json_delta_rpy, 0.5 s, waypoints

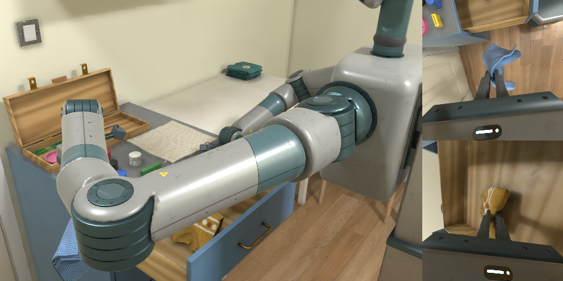R 519 54 700, 0 58 -82, 0 -82 -58, 13. L 514 492 951, 18 0 -98, -98 1 -18, 13. Base. Camera -197 928 1548, 55 -70 -46, -78 -62 1

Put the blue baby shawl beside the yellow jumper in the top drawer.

{"right": {"position": {"x": 0.4, "y": -123.0, "z": -29.1}, "rotation": {"roll": -9.6, "pitch": 0.4, "yaw": 0.5}, "grip": 0.06}, "left": {"position": {"x": -0.1, "y": 0.1, "z": 0.1}, "grip": 0.06}}
